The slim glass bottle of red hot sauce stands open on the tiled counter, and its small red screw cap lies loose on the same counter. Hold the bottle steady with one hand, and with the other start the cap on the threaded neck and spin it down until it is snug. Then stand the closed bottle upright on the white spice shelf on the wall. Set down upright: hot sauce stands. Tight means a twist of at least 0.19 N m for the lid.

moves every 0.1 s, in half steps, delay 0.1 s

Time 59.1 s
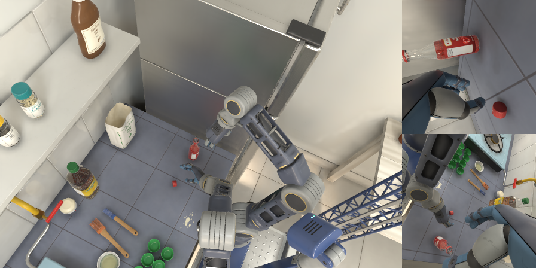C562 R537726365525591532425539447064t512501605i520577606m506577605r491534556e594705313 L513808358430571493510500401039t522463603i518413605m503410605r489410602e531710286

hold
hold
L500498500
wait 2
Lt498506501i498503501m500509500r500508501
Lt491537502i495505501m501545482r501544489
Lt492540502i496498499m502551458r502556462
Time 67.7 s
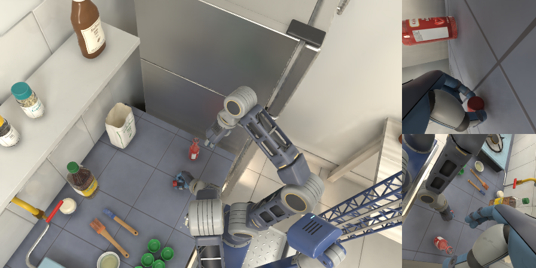C562 R537726365525591532425539447064t512501605i520577606m506577605r491534556e594705313 L503821357430571491513500401012t513479604i514444605m505463557r491466551e524716296

L500492500500500496500
L496482500500498490500
L492476502503496484500m500500498r500499498
L488476503505496478500
L484480505505496472500
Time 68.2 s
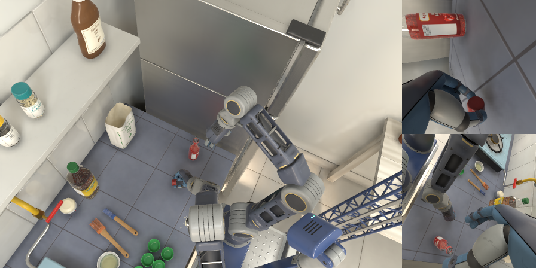C562 R537726365525591532425539447064t512501605i520577606m506577605r491534556e594705313 L502818357437577490515500401012t513479604i514444605m505463554r491466549e524714292

L482484505505496468500m500499499r500499499
L482486503507494466500
L480486503507494464500
L480486505507494464500
L480486505507494466500
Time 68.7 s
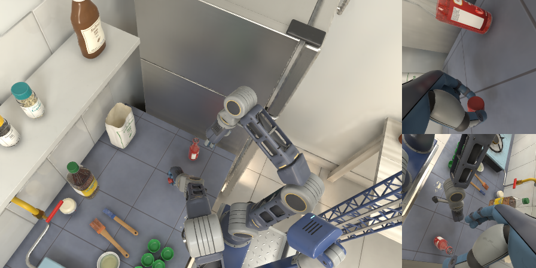C562 R537726365525591532425539447064t512501605i520577606m506577605r491534556e594705313 L497815359464593493520501402013t513479604i514444605m505462553r491464548e521710282

L482488503505494466500
L482490503505496470500e479502487
L484490505507496472500
L484494503507496472500
L484498503507496472500
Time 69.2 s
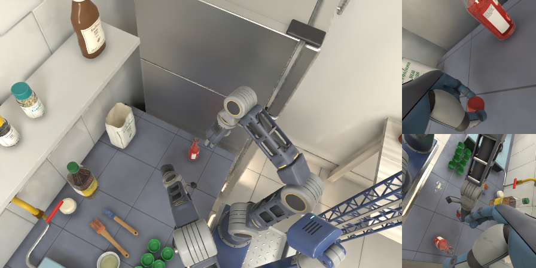C562 R537726365525591532425539447064t512501605i520577606m506577605r491534556e594705313 L493813360493600498525500403013t513479604i514444605m505462553r491464548e515710278

L484500503507496470500
L482504503509494468500
L480506503511494466500
L480508503511494464500
L478510503511494464500
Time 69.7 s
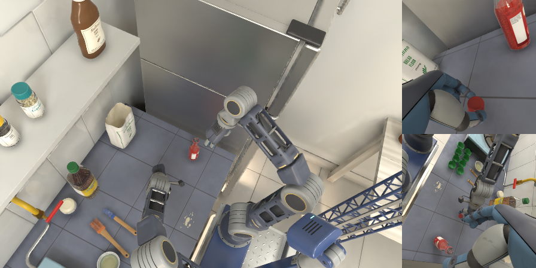C562 R537726365525591532425539447064t512501605i520577606m506577605r491534556e594705313 L489814362522597507530501405013t513479604i514444605m505462553r491464548e489721268

L478510503513494467500
L482510503511494466500
L482510503511496468500
L484510501511496470500e435596463
L484510501509496474500e451586470
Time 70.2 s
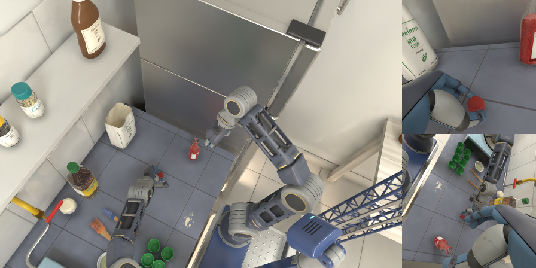C562 R537726365525591532425539447064t512501605i520577606m506577605r491534556e594705313 L484816363550584519535501406013t513479604i514444605m505462553r491464548e465744256

L488512501507496478500e463576478
L490516502507496482500e471570483
L494516502507496484500e477564485
L496516502504498488500e482556489
L496512500502500492500
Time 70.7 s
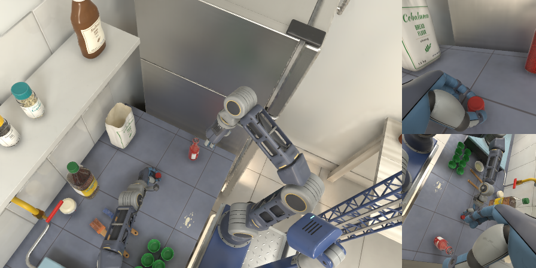C562 R537726365525591532425539447064t512501605i520577606m506577605r491534556e594705313 L481820364564572527538500408013t513479604i514444605m505462553r491464548e455765249

hold
hold
hold
hold
Lt501493499i500507499
Lt500499500i500501500
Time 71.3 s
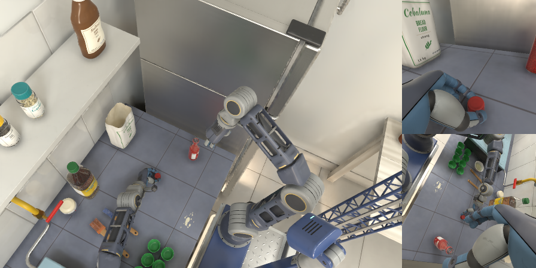C562 R537726365525591532425539447064t512501605i520577606m506577605r491534556e594705313 L481821364566570527538500408013t513479604i514444605m505462553r491464548e454770249

Lt500502500i500498500
Lt500504500i501496500
Lt500510500i500489500m500501502r500501502
Lt500522500i500477500m500500505r500501504
Lt500528498i500472498m500500505r500501505
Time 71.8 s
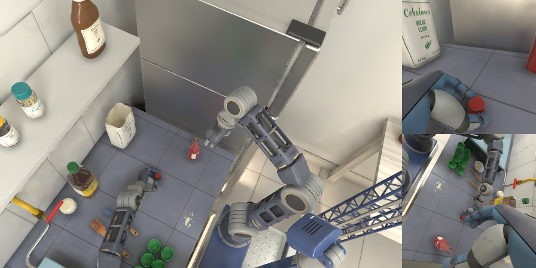C562 R537726365525591532425539447064t512501605i520577606m506577605r491534556e594705313 L481821364566570527538500408024t513486605i513436606m505463554r491465549e454770249

Lt500521498i500480498m500500505r500501505
Lm500500504r500501504
Lm500501504
hold
hold
hold
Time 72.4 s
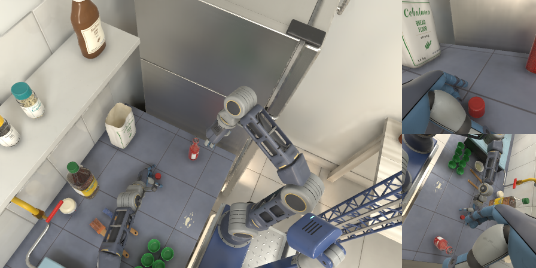C562 R537726365525591532425539447064t512501605i520577606m506577605r491534556e594705313 L481821364566570527538500408060t513510603i513411604m505464562r491467555e454770249

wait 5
L496486498
L490468494
L482450491500498502500
L478436491
L480444497496490504500
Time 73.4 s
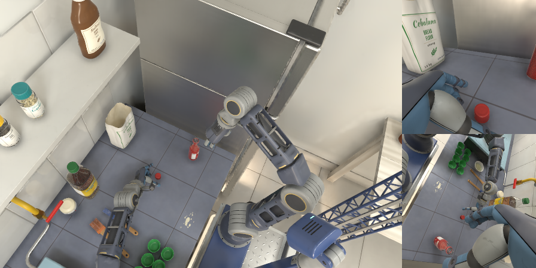C562 R537726365525591532425539447064t512501605i520577606m506577605r491534556e594705313 L478813363565571528539500408060t513510603i513411604m505464562r491467555e454768246

L490466508492478506500
R492508500498498502500 L497484514490472510500
R474528499496496504500 L497490514490468512500
R458548500492492504500 L496494510489468514500
R446562500490488506500 L496496506491468514500
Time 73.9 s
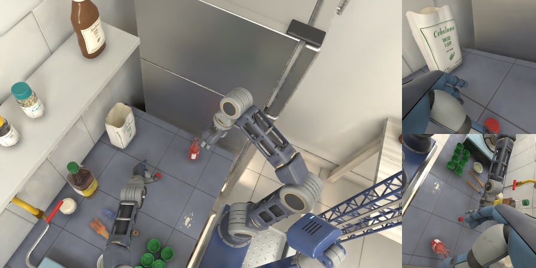C562 R533730365523592530426537444064t512501605i520577606m506577605r491534556e593705314 L475807366552578535559497419060t513510603i513411604m505464562r491467555e465744251

R442566500490488506500 L496498502493470514500
R446562498490490506500 L494498498497474514500
R450560498490490506500 L492496492499474514500e621434573
R450562500490490506500 L489496480503476514500e608454559
R450564500490488506500 L485500469507478516500e590470544
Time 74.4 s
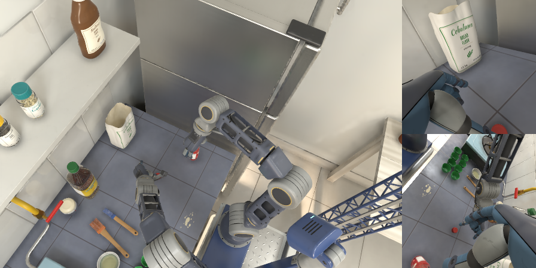C562 R517748365516596523431527433064t512501605i520577606m506577605r491534556e584703316 L473807366532584543578503437060t513510603i513411604m505464562r491467555e497716271

R448568500490488508500 L482492453513484513500e558480510
R444574500490488508500 L481474431520496507500e520482463
R442580498490488508500 L485458423522508497500e501482436
R446580500490488506500 L495446438519516487500
R448580500490488506500 L502438456515520481500
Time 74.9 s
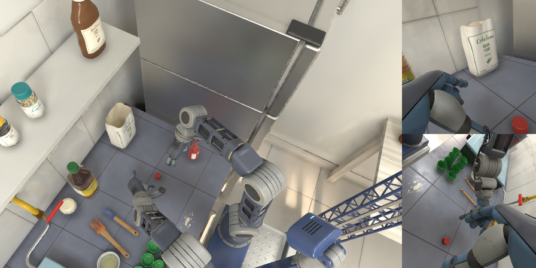C562 R502769365508599514438516424064t512501605i520577606m506577605r491534556e564702318 L468800351526577558580516443060t513510603i513411604m505464562r491467555e510710269

R450584500490488506500 L503434468509520478500
R452584500490490508500 L505434476505520478500
R456580500490490506500 L507438482503516478500
R462574502492490506500 L506446488501514480500
R468566501494492506500 L506454492501510484500
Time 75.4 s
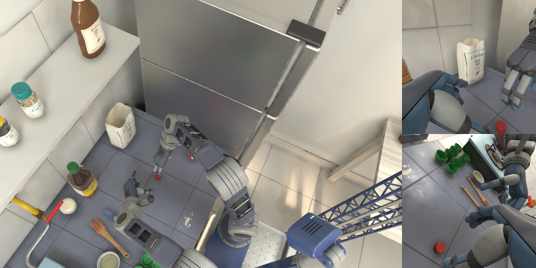C562 R488791364503600504446505416064t512501605i520577606m506577605r491534556e539708323 L470783344550566556572505430060t513510603i513411604m505464562r491467555e514706259

R474556499494494504500 L504464494501508486500
R480546499496496502500e455526514 L504480496
R488534501498496502500e466522509
R494516500
hold
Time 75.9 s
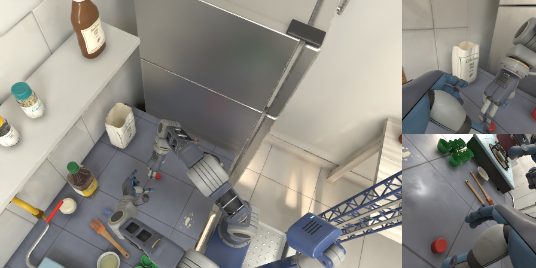C562 R482805365500600500450500413064t512501605i520577606m506577605r491534556e525716328 L471777343558561554568500427060t513510603i513411604m505464562r491467555e516706258

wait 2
Lm500500502
Li502499500m499498513
Li505499500m498483533
Li506500500m499463539
Lm501454528
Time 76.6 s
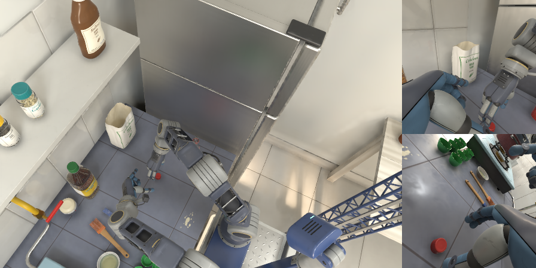C562 R482805365500600500450500413064t512501605i520577606m506577605r491534556e525716328 L471777343558561554568500427064t513510603i516411604m504458586r491467555e516706258

Lm502462511
Lm501478501
Lm500490500
Lm500496500
hold
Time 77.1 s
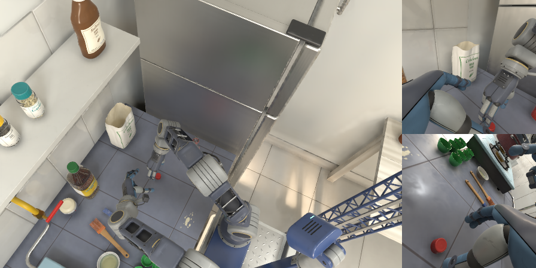C562 R482805365500600500450500413064t512501605i520577606m506577605r491534556e525716328 L471777343558561554568500427081t513511603i519415605m505411605r491467555e516706258

hold
hold
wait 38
R502520498t500503500i500497500m500497500
R504540498t500504500i500496500m500495500
R504546500t500504500i500496500
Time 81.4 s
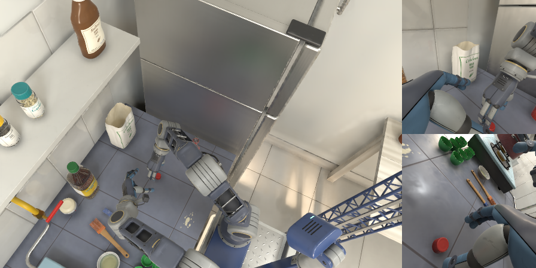C562 R482808365500600500450501413061t512502605i520576606m506576605r491534556e524716328 L471777343558561554568500427081t513510603i519413605m505410605r491467555e516706258

R502544500t500504500i500496500m500495500
R502540498t500504500i500496500m500495500
R502532498t500504500i500496500m500495500
R502526500t500504500i500496500m500495500
R502520500t500504500i500495500m500495500
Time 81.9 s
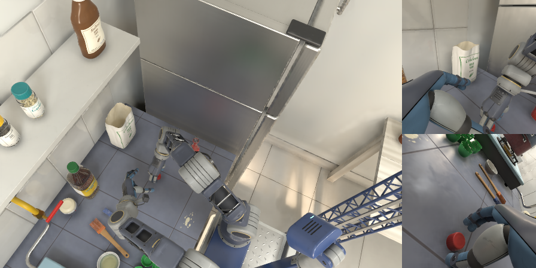C562 R482819365500600500450500413048t513508605i520570606m506568605r491534556e519721331 L471777343558561554568500427081t513510603i519413605m505410605r491467555e516706258

R502512500t500504500i500495500m500495500
Rt500504500i500495500m500495500
Rt500504500i500494500m500495500
Rt500504500i500494500m500495500
Rt500504500i500494500m500495500
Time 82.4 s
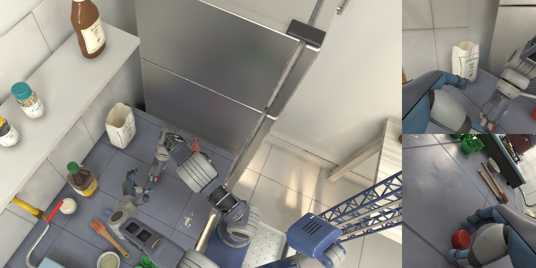C562 R482821365500600500450500413035t513513605i520562606m506561605r491534556e517722332 L471777343558561554568500427081t513510603i519413605m505410605r491467555e516706258

Rt500505500i500494500m500495500
Rt500505500i500494500m500495500
Rt500505500i500494500m500494500
Rt500505500i500494500m500494500
Rt500502499i500498499m500499499
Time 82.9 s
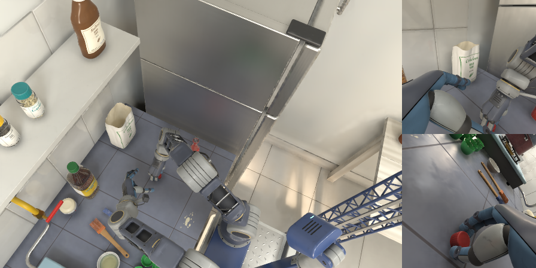C562 R482821365500600500450500413023t513518605i520553606m506554606r491534556e517722332 L471777343558561554568500427081t513510603i519413605m505410605r491467555e516706258

Rt501514497i499495498m499495497r500500499
Rt502525492i498490496m499490495r500500497
Rt503532488i497486494m499486493
Rt503529489
Rt503529489i498485495m499484493r500500498
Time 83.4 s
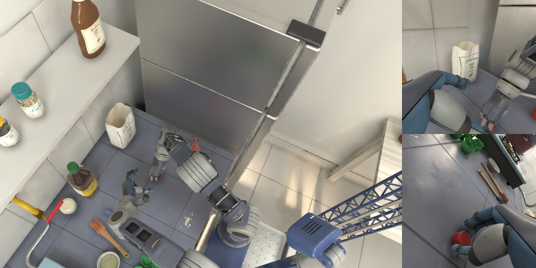C562 R482821365500600500450500413019t513521604i520552605m505554605r491534553e517722332 L471777343558561554568500427081t513510603i519413605m505410605r491467555e516706258

Rr500500498
Rt502529489r500500498
hold
Rr500500498
hold
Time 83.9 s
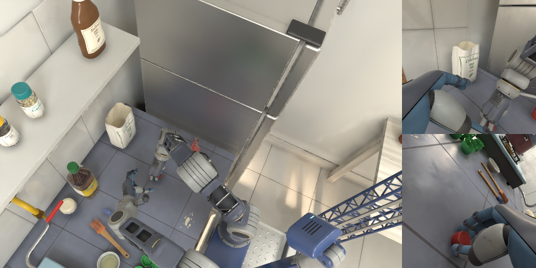C562 R482821365500600500450500413018t513521604i522551605m503553605r491534551e517722332 L471777343558561554568500427081t513510603i519413605m505410605r491467555e516706258

hold
Rr500501498
hold
hold
hold
Ri496486494r500501499
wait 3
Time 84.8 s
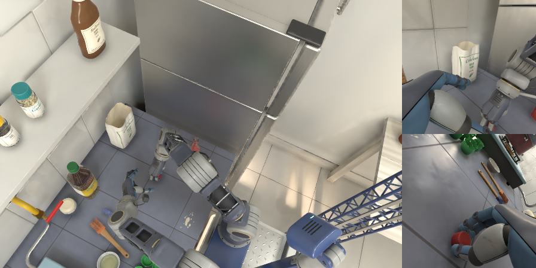C562 R482821365500600500450500413018t513521604i521551605m503553605r491535547e517722332 L471777343558561554568500427081t513510603i519413605m505410605r491467555e516706258

hold
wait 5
Rt501529489m502485493r500501500
hold
hold
hold
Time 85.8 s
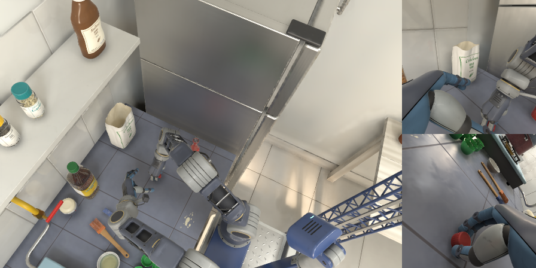C562 R482821365500600500450500413019t511521604i521551605m507554606r491536547e517722332 L471777343558561554568500427081t513510603i519413605m505410605r491467555e516706258

hold
Rt506529489m498485493
hold
hold
hold
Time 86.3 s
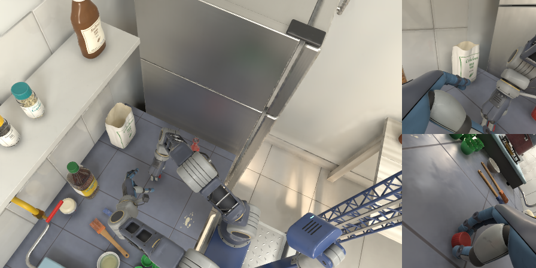C562 R482821365500600500450500413019t510521604i521550605m507554606r491536547e517722332 L471777343558561554568500427081t513510603i519413605m505410605r491467555e516706258

hold
Rt506525492i497488496m498486494
Rt506521494i497490497m498488495
Ri497490496
hold
hold
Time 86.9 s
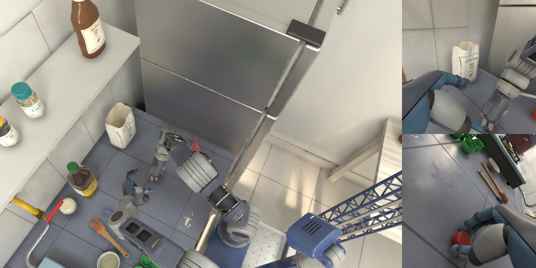C562 R482821365500600500450500413020t513520605i520552606m506553606r491536547e517722332 L471777343558561554568500427081t513510603i519413605m505410605r491467555e516706258

hold
hold
hold
Rt501523493m499490496
hold
hold
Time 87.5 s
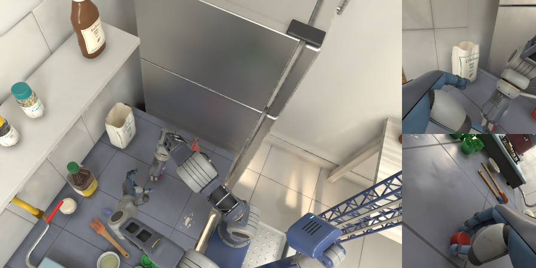C562 R482821365500600500450500413019t514520605i519551605m505553605r491536547e517722332 L471777343558561554568500427081t513510603i519413605m505410605r491467555e516706258

hold
Rt500522493
hold
hold
hold
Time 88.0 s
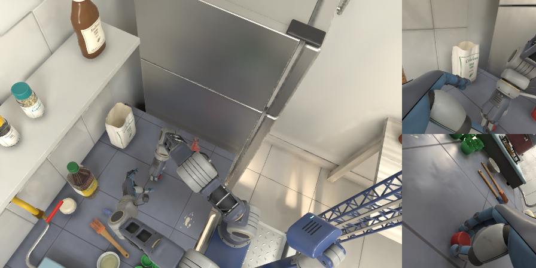C562 R482821365500600500450500413019t513520605i519551605m505553606r491536547e517722332 L471777343558561554568500427081t513510603i519413605m505410605r491467555e516706258

hold
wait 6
Rt500522493i499490497m500489495
hold
hold
hold
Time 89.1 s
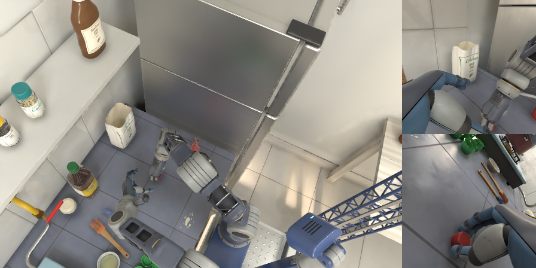C562 R482821365500600500450500413019t512520604i520551605m506553606r491536547e517722332 L471777343558561554568500427081t513510603i519413605m505410605r491467555e516706258

hold
hold
R506472502500510500500e512488491
R514444507500518500500e533472481
R518424509500524500500e551462478
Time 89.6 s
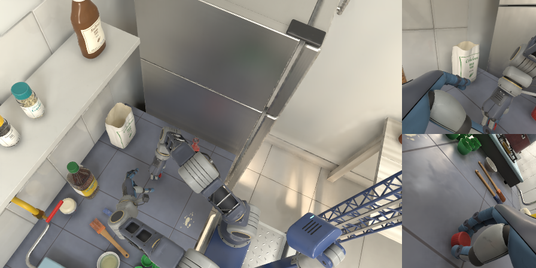C562 R483817365500600500446500416019t512520604i520551605m506554606r491536547e519721331 L471777343558561554568500427081t513510603i519413605m505410605r491467555e516706258

R520412511500530500500e561458475
R523402513500532500500e571456473
R525400515500534500500e575460473
R527406517500536500500
R529414517500536500500
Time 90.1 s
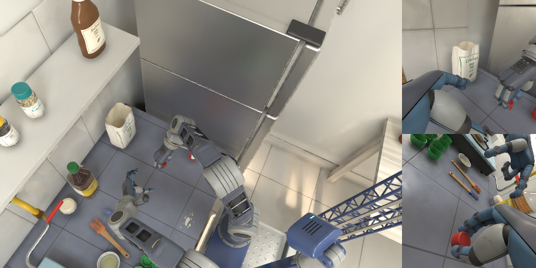C562 R490790369500600500422500438019t512520604i520551605m506554606r491536547e541708323 L471777343558561554568500427081t513510603i519413605m505410605r491467555e516706258

R533424519500536500500
R535434521500536500500t503522493i498490496 L504500502
R537446522500536500500 L517506515
R541456524500536500500 L535516529
R543466524500536500500 L550522542
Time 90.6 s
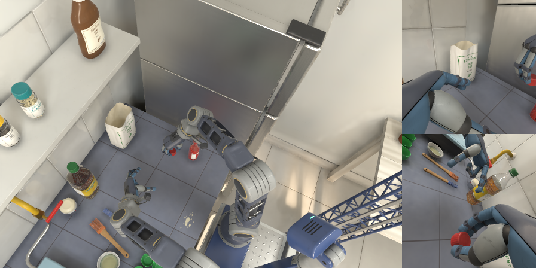C562 R498775375500600500406500465019t512520604i520551605m506553606r491536547e557703320 L473778345558561554568500427081t513510603i519413605m505410605r491467555e516706258

R543476526500536500500 L558526550
R545486528500536500500 L564530557
R549494530500534500500 L568532561
R549500530500534500500 L570532561
R547504528502534500500 L568532559
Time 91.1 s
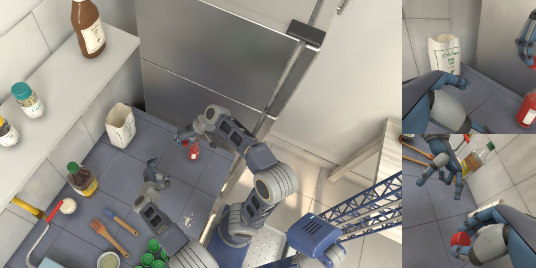C562 R510771383500600500400500498019t512520605i520551605m506553606r491536547e573702319 L490786361558561554568500427081t513510603i519413605m505410605r491467555e514707264

R543504526502530500500 L564528555
R539502524500528500500 L558526550
R535502519500524500500 L550524544
R529502515500520500500 L544520540
R523502513500514500500 L537516534
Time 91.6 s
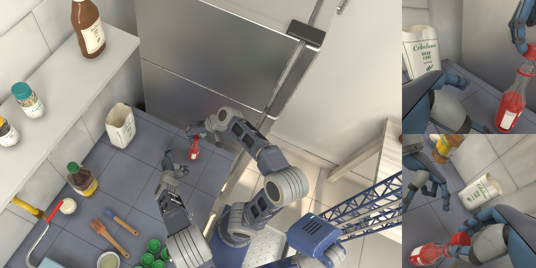C562 R521772390500600500403500526019t512520605i520551605m506553606r491536547e581703316 L506795376558561554568500427081t513510603i519413605m505410605r491467555e512711276

R518500509500510500500 L531512525
R510500504500508500500 L517506513
hold
R502498498
hold
L502498498
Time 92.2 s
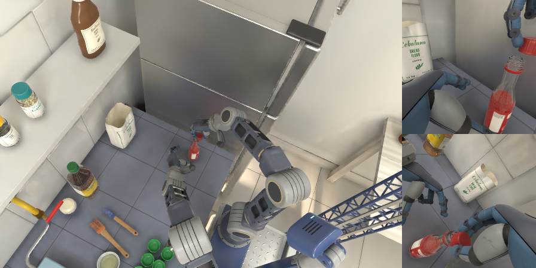C562 R523773392500600500405500532019t512520605i520551605m506553606r491536547e582703316 L510797380558561554568500427081t513510603i519413605m505410605r491467555e512712280

Rt504522493
hold
hold
hold
hold
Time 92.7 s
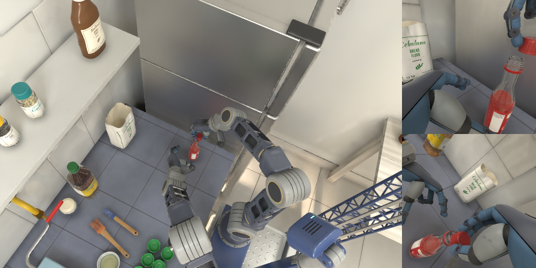C562 R523773392500600500405500532019t514520605i520552605m506553605r491536547e582703316 L510797380558561554568500427081t513510603i519413605m505410605r491467555e512712280

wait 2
Rt501522493
hold
Lt500498501i501500500m500501500
L506504506t500490501i501505500m500505500
L515514519i500505500
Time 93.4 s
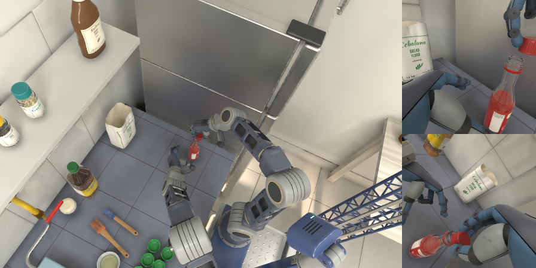C562 R523773392500600500405500532019t514520605i520552605m506553605r491536547e582703316 L510797380558561554568500427081t512510603i520413605m505411605r491467555e512712280

L523518525i500503500m500505500
L525518527t500495500i500499499m500505500
L525512527t500494500i500497498m500505500
Rt500522493i498490497 L527510525t500494500i500494498m500505500
L525506521t500494500i500492498m500505500
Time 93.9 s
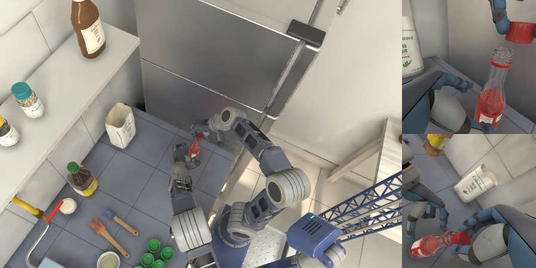C562 R523773392500600500405500532019t514520605i520552605m506553605r491536547e582703316 L516802387558561554568500427064t513497604i519421607m505419605r491467555e513715287

L521502519t500494500m500505500
L517502515t500495500m500505500
L518500511t500495500m500505500
L512498506t500496500m500505500
L504498502t500496500m500505500
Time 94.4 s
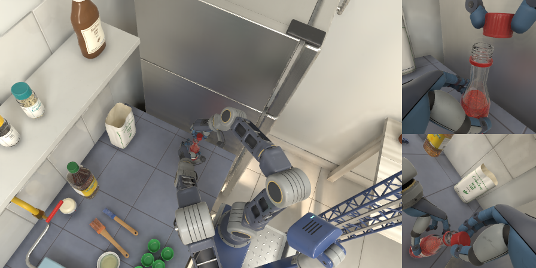C562 R523773392500600500405500532019t513520604i520552606m506553605r491536547e582703316 L521803392558561554568500427057t513490604i520413605m505427605r491467555e516716292

Lt500497500m500505500
Lt500502500m500505500
Lm500505500
Lm500505500
Lt500494500i500503501m500503500
